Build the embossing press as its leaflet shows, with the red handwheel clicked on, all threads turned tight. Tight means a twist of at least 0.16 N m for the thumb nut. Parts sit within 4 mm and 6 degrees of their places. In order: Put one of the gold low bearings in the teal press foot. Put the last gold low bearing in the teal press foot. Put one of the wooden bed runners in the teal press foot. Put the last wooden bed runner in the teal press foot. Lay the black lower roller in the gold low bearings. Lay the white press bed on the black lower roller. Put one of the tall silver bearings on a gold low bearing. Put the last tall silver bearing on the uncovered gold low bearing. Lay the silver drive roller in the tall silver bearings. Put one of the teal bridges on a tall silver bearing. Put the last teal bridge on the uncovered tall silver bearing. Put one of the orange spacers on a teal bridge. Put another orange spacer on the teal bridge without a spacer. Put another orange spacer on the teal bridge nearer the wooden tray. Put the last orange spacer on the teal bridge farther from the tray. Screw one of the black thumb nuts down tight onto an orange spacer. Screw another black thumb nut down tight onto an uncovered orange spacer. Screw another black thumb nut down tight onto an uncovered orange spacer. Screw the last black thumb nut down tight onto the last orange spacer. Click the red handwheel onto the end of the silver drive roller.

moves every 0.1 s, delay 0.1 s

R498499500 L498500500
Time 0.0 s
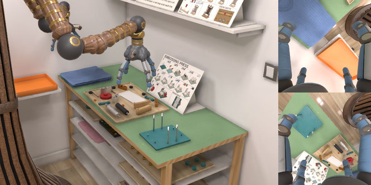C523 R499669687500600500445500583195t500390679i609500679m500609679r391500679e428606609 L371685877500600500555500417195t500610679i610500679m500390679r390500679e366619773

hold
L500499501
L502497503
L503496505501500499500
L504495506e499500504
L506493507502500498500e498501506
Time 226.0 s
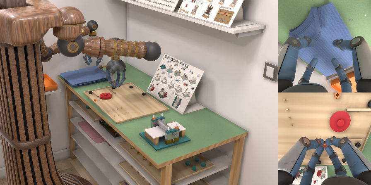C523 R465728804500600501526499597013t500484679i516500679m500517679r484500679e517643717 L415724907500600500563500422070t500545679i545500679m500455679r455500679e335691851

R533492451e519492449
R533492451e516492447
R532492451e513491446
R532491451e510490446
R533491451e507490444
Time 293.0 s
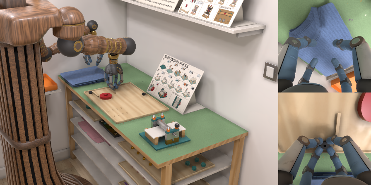C523 R457751853500600500403500526021t500480679i521500679m501521679r480500679e483648757 L415724907500600500563500422070t500545679i545500679m500455679r455500679e335691851

R500500498
R500491498e500493501
R500480497
R501468494500499500500
R504464489500497500500
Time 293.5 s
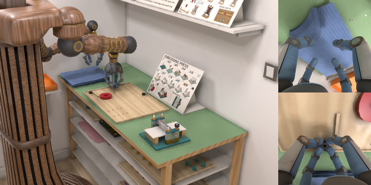C523 R457748853500600500403500526021t500480679i521499679m501521679r480500679e484645756 L415724907500600500563500422070t500545679i545500679m500455679r455500679e335691851

R510468475500495500500e525481483
R516475461500492501500e534482473
R521483451499489501500e537489464
R522489447499488501500e536491460
R522490445499488500500e534490457
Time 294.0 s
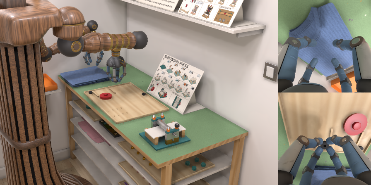C523 R463733837500600501401500513021t500480679i521499679m501521679r480500679e502635742 L415724907500600500563500422070t500545679i545500679m500455679r455500679e335691851

R522491445499488500500e531493455
R523491445499488501500e528492454
R523492445498488501500e525491453
R523491445498488500500e522488453
R523491445499488500500e519488452
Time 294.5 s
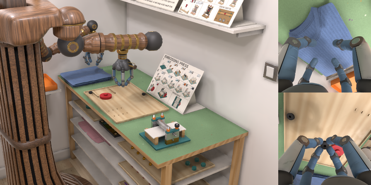C523 R475728810500600501400500493021t500480679i521499679m501521679r480500679e519629716 L415724907500600500563500422070t500545679i545500679m500455679r455500679e335691851

R522492445499488500500e517488449
R522491445499488500500e514487448
R523491445499488501500e511488447
R523491445499488501500e507488446
R523493445499488500500e504486446
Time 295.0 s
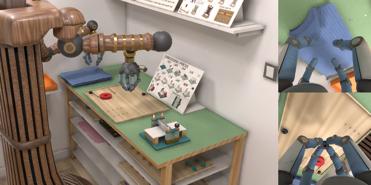C523 R488723777500600501405501467021t500480679i521499679m501521679r480500679e529620685 L415724907500600500563500422070t500545679i545500679m500455679r455500679e335691851

R523493445499488500500
R522493445499488500500i492501496m498492496r507499496
R522494445499488500500e494485444
R523495446499488500500e490484447
R522496446499488500500e487487447
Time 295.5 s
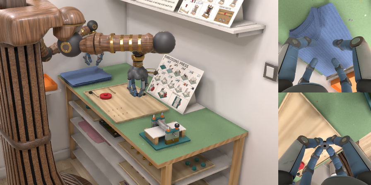C523 R501719747500600501416501446021t500480679i521499679m500521679r480500679e528612652 L415724907500600500563500422070t500545679i545500679m500455679r455500679e335691851

R522497446499488500500e484488447
R522497445499489500500e481486450
R522498445499489500500e478488451
R522498446500488500500e475488453
R521500448500488500500e475489459
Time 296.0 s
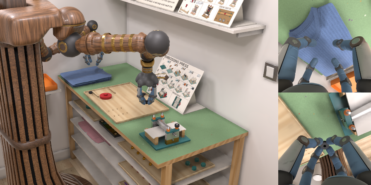C523 R514718717500600500430500428021t500480679i520500679m500521679r480500679e518604621 L415724907500600500563500422070t500545679i545500679m500455679r455500679e335691851

R519502452499490500500i493500496m500492496
R513508466499493500500
R506513483499496500500
R503509494
hold
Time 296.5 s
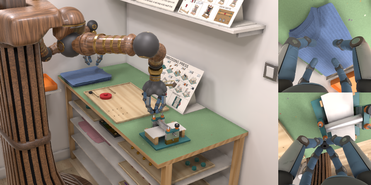C523 R523721695500600500443500418021t500480679i521499679m500521679r480500679e507602604 L415723907500600500563500422070t500545679i545500679m500455679r455500679e335691851

hold
R498499500
hold
hold
R498500500
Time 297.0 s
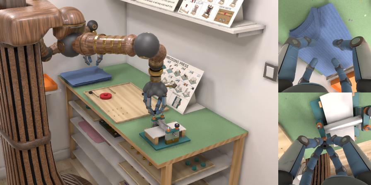C523 R523722695500600499443499418021t500480679i521499679m500521679r480500679e507603604 L415723907500600500563500422070t500545679i545500679m500455679r455500679e335691851

R498500501501500500500
hold
hold
R499502499t500507497i491500496m500490495r509500496
R499505499t500509495i488500494m500487493r512500494
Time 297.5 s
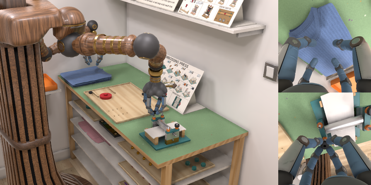C523 R523722695500600500443500418021t500480679i521499679m500521679r480500679e507603604 L415724907500600500563500422070t500545679i545500679m500455679r455500679e335691851

R499507500i487500494m500486493r513500494
R499506500t500509495
hold
R498500499
hold
